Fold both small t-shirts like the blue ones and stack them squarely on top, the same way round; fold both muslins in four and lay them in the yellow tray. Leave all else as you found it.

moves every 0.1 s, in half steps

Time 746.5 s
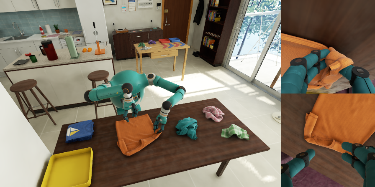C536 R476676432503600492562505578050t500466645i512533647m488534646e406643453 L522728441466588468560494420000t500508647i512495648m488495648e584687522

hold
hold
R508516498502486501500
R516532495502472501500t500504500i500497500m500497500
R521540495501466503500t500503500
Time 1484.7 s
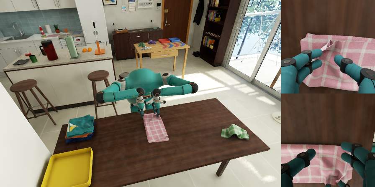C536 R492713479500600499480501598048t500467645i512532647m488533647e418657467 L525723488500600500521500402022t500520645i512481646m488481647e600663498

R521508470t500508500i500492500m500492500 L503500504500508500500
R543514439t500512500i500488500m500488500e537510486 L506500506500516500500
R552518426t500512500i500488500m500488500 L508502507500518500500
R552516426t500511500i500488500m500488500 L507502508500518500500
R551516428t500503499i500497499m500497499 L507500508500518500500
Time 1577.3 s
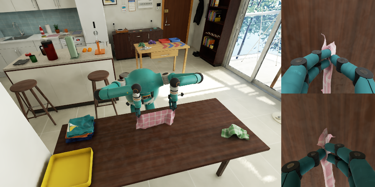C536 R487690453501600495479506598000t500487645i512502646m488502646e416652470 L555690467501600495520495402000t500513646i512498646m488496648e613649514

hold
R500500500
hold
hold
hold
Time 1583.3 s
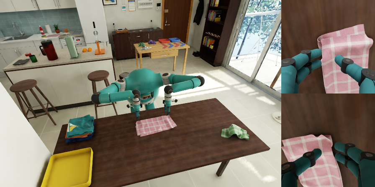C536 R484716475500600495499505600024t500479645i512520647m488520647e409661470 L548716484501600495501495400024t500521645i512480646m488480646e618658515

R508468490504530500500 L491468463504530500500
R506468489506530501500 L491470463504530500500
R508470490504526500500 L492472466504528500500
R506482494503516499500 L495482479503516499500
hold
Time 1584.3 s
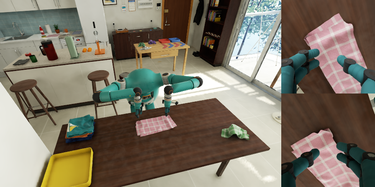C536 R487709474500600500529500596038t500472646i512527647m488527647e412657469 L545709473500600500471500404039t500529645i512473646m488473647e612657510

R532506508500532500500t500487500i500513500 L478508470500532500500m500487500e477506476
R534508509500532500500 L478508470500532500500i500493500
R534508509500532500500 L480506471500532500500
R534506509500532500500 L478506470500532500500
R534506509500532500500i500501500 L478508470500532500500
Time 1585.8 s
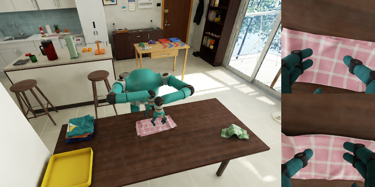C536 R514720480501600500595499532057t500462645i512537647m488537647e440657463 L526720455502600501405502467058t500538645i512463646m488463646e591666493

R529522505499532497500 L476522489500532500500
R519514503499520497500 L485514494500520500500
R506504501 L495504497500508500500
hold
hold
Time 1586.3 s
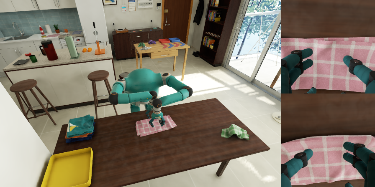C536 R518722480502600500598498520057t500462645i512537647m488537647e444658463 L523722454502600501402502480058t500538645i512463646m488463646e587668491

R497514501500498500500 L501514503500496500500
R496528500500494500500 L501528503500494500500
R494534499500492500500 L504534502500494500500
R494532499500494500500 L502534501498494499500
R494532499500494500500 L504536502500494500500
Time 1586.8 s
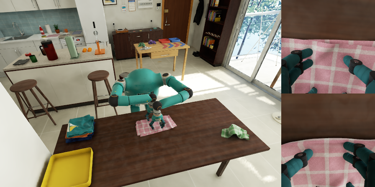C536 R516730480502600500597498525057t500462645i512537647m488537647e443662462 L524730454502600500403502475058t500538645i512463646m488463646e588671491

R495530502500494500500 L501532503500494500500
R497520501 L502520501
hold
Lt500501501
Rm500501500
Rt500504500i500496500m500496500 Lt500497501i500504500m500504500
Rt500505500i500495500m500495500 Lt500495500i500505500m500505500
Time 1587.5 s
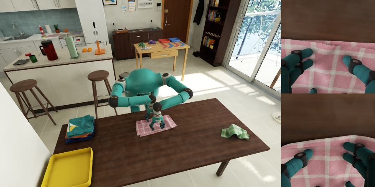C536 R516732480502600500596498527056t500462645i512536646m488535646e443664462 L524732454501600500404501473056t500537645i512464646m488464646e589673491

hold
Rt500505500i500495500m500495500 L502508501t500495500i500505500m500505500
Rt500505500i500495500m500495500 Lt500495500i500505500m500505500
Rt500505500m500495500 Lm500505500
Rt500505500i500496500m500495500 Lt500496500i500504500m500505500
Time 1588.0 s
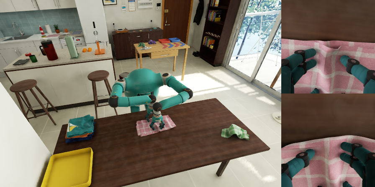C536 R516732480502600500596498527048t500466646i512531646m488530646e443664462 L524732454501600500404501473045t500532645i512470646m488470647e589673491

Rt500505500i500496500m500495500 Lt500496500i500504500m500505500
Rt500505500i500496500 Lt500496500i500504500m500505500
Rt500505500i500496500m500495500 Lt500496500i500504500m500505500
Rt500505500i500496500 Lt500496500i500504500m500505500
Rt500505500i500496501m500496501 Lt500496500i500504500m500505500
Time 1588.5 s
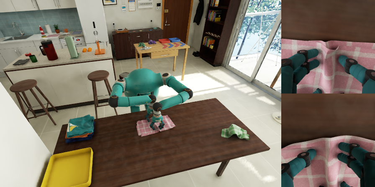C536 R516732480502600500596498527040t500468646i512527646m488525646e443664462 L524732454501600500404501473036t500528645i512475646m488476646e589673491

Rt500505500i500496501m500496501 Lt500496500i500504500m500505500
Rt500506499i500496500m500495500 Lt500496500i500504500m500505500
Rt500506500i500495500m500495500 Lt500496500i500504500m500505500
Ri500495500m500494500 Lt500496500m500505500
R496508498501500503500t500505500 Li500504500m500505500
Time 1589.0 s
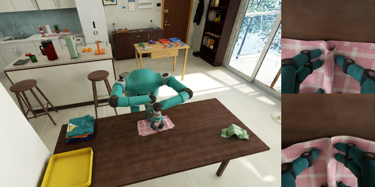C536 R516732480502600500596498527028t500475646i512521646m488519647e443664462 L524732454501600500404501473025t500523645i512480646m488482646e589673491

Rt500505500i500496500m500495500 Lt500496500m500505500
Rt500506500i500496500m500495500 Lt500497501i500503501m500505500
Rt500505500i500496500m500495500 Lt500497501i500503501m500504500
Rt500506500i500496500m500495500 Lt500496500i500504500m500504500
Ri500496500m500495500 Lt500495500i500505500m500505500
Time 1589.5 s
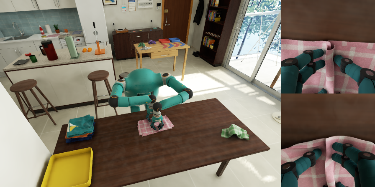C536 R515732480501600500596499527018t500479646i512515646m488513646e443664462 L524732454501600500404501473016t500520645i512484646m488488647e589673491

R502510501t500506499i500496500m500495500 Lt500495500i500505500m500505500
Rt500507499i500496500m500495500 Li500504500m500505500
Ri500496500m500495500 Lt500501500i500505500m500505500
Ri500496500m500495500 Li500505500m500505500
Rt500506500i500496501m500495500 Lm500505500
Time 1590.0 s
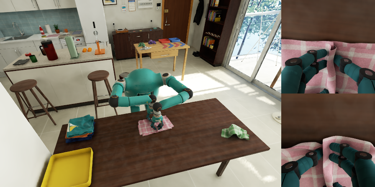C536 R516732480501600500596499527009t500483646i512510646m488508647e444664462 L524732454502600500404501473010t500519645i512491646m488493647e589673491

Ri500496501m500495500 Li500505500m500506500
Rt500506499i500495500m500495500 Li500505500m500506500
Rt500505499i500494500m500494500 Li500505500m500500499
Rt500503499i500494500m500498500 Li500505500m500499500
Ri500494500m500499499 Li500505500
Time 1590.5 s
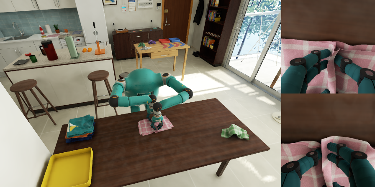C536 R516731480502600500596499527005t500483647i512506647m488505648e443664462 L524732454502600500404502473006t500519645i512497646m488496646e589673491

Rt500506497i500497498m500496498 Lt500495499i500502499m500505499
Rt500511496i500494497m500492497 Lt500490497i500505497m500509497
Rt500516493i500491495m500488495 Lt500486495i500507495m500512495
R498510499t500517494i500490496m500488495
Rt500514494
Li500507497
Ri500492496
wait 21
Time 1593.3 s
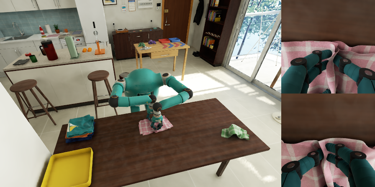C536 R516732480501600500596499527000t500487645i512503646m488503646e443664462 L524732454502600500404501473001t500517645i512499645m488499646e589673491

R500492500 L501490498500498500500
R500474500 L501472498
R500462500500498500500e499470506 L501460498499498502500
R500458500499498502500e503470506 L500456500
R502458501e502476505 L500456500
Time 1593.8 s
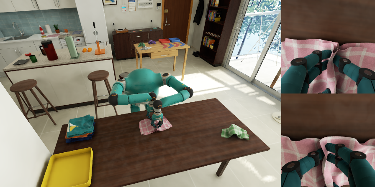C536 R516725480501600500596499528000t500487645i512503646m488503646e443659463 L524725454501600500404501472000t500516645i512499645m488500646e589669491

R502462501501498503500e500480504 L501460498499498502500
R500476500 L501478498e503482504
L500490500e499486502
hold
hold
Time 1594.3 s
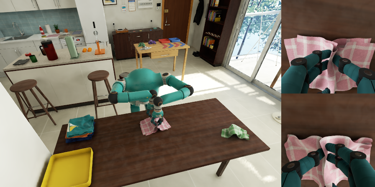C536 R516720480499600500596501529000t500487645i512503646m488503646e444656464 L524720454500600499404500471000t500516645i512499645m488500646e589666492

hold
hold
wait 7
R500466500 L500466500
R500432500 L500432500
R499416502 L500416500
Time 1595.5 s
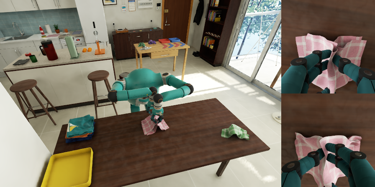C536 R516710480500600500596501529000t500487645i512503646m488502646e443653465 L524710454500600499404500471000t500516645i512499645m488500646e589662492

R499420502 L500420500
R500420500 L501420498
R499422497500498500500e500462516 L501424498502498501500
R495440488499486502500e498472512 L506440494499486502500
R492462477498474504500e499486506 L513460489498472504500
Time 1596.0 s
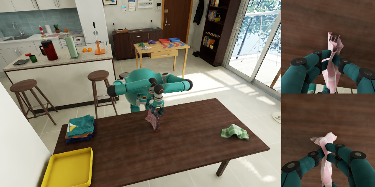C536 R515692478499600499593501536000t500487645i512503646m488502646e443644468 L525691454499600499407499464000t500516645i512499645m488500646e586653494

R490472469497466505500 L517470486497466505500
R488472468497464505500 L518474485497464505500
R488472468497466505500 L517472486497466505500
R488472468497466505500 L515472485497466505500
R490472469496466507500e500482509 L515472485496466503500
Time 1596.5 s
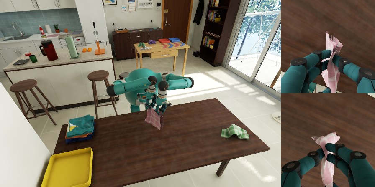C536 R512684470495600496577506564000t500487645i512503646m488502646e442643468 L529684450495600495423493436000t500516645i512499645m488500646e588649496

R490472469496466507500e498474512 L515472485496464503500
R493478462495466504500e498482508 L514478483494466503500
R497488455492468502500 L514488478492468502500
R500494450491468504500 L513494477492468502500
R500494450491468504500 L510492478492468502500
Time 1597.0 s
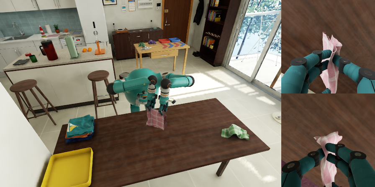C536 R511679458494599488553514584000t500487645i512503646m488502646e443640470 L532680444494599488447487416000t500516645i512499645m488500646e589646498

R502492451490468501500 L510490478490468501500
R502492451490468501500 L510492478490468501500
R502492451491470504500 L510492478489468503500
R502492451491470504500 L508492477491470504500
R502492451490468501500 L510492478492470502500
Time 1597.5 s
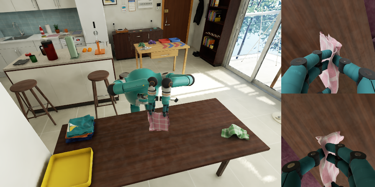C536 R512677444497598478527522594000t500487645i512503646m488502646e443642469 L535677438497598478474478406000t500516645i512499645m488500646e590645499

R500492450490468501500 L507492479490468501500
R500492450490468501500 L508490477490468501500
R500492450492468502500e499496502 L510492478492468502500
R500492450491468504500e499498502 L510492478492468502500e492488502
R500490450489468503500 L510492478490468501500
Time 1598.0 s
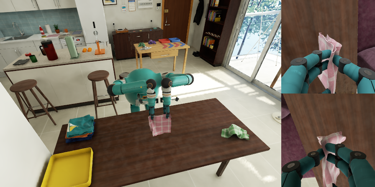C536 R513675431503595470497530595000t500487645i512502645m488502646e443642469 L537675432503595470503470405000t500516645i512499645m488500646e588643499

R500492450490468501500 L512490479490468501500
R497494452492472502500 L512494479492470502500
R497496469495484502500 L510496485496482500500
R495498488497494501500 L507498495498492499500
hold
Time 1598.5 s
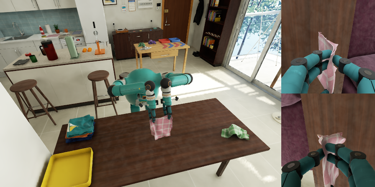C536 R514673423508594466480535592000t500487645i512502645m488502646e444644468 L538673428507594466519466408000t500516645i512500645m488500646e585641498

hold
hold
hold
hold
hold
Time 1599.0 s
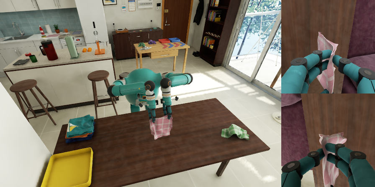C536 R514673423508594466480535592000t500487645i512502645m488502646e443644468 L538673428507594466519465408000t500516645i512500645m488500646e585641498

hold
hold
hold
hold
hold
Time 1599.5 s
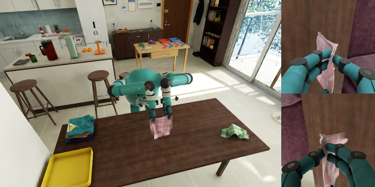C536 R514673423508594466480535592000t500487645i512502645m488502646e443644468 L538673428507594466519465408000t500516645i512500645m488500646e585641498

hold
hold
hold
hold
hold
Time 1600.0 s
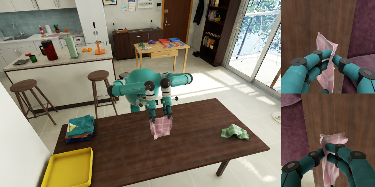C536 R514673423508594466480535592000t500487645i512502645m488502646e443644468 L538673428507594466519465408000t500516645i512500645m488500646e585641498

hold
hold
B500497498
B501494496
L504500500 B503490494
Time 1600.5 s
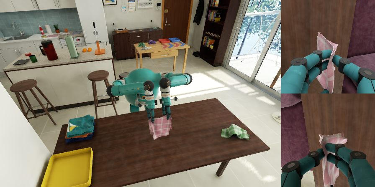C536 R511673422508594466480535592000t500487645i512502645m488502646e442644468 L536673427507594466519465408000t500516645i512500645m488500646e584641498

B505487492
R493502496 B505483490
B506480489
B507477487
B507475485
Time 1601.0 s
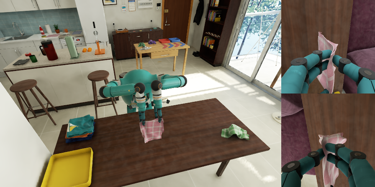C536 R495673417506594466484535592000t500487645i512502645m488502646e429644465 L520673420505594466515465407000t500516645i512500645m488500646e572641489

B508472483
B509470482
B510467481
B510465480
B510464478
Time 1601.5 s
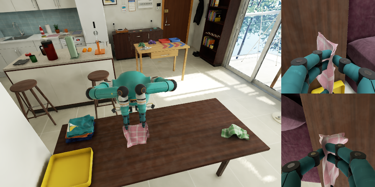C536 R467673409504594465491535593000t500487645i512502645m488502646e406644462 L492673411503594465508465407000t500516645i512500645m488500646e550641476

B510463477
B511462477
B512461477
B512460477
B511460477
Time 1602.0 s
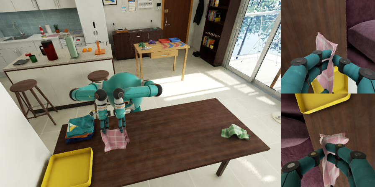C536 R433673402501594465499535594000t500487645i512502645m488503646e376644461 L458673402500594465500465406000t500516645i512500645m488500646e521641462

B511461477
B511461477
B511462477
B510463478
B510464479
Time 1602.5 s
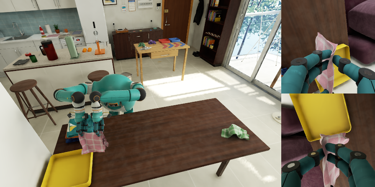C536 R399673399498594465507535594000t500487645i512502645m488503646e347644462 L424673396497594466492465407000t500516645i512500645m488500646e492641451

B510466480
B510469481
B509471482
B508473484
B507475485
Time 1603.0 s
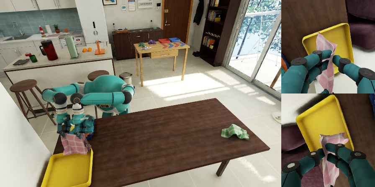C536 R372673398496594465513535593000t500487645i512502645m488503646e324644465 L397673394495594466486465407000t500516645i512500645m488500646e467641444

B506478487
B505482489
B504485491
B504488493
B503492495
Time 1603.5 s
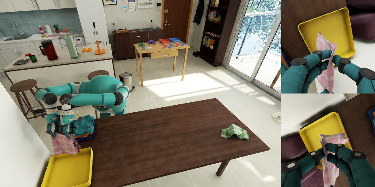C536 R357673398495594466517535592000t500487645i512502645m488503646e311644467 L382673393493594466482465408000t500516645i512500645m488500646e453641440

B502495497
hold
hold
R500500500500500500500 L500500500500500500500
R500500500
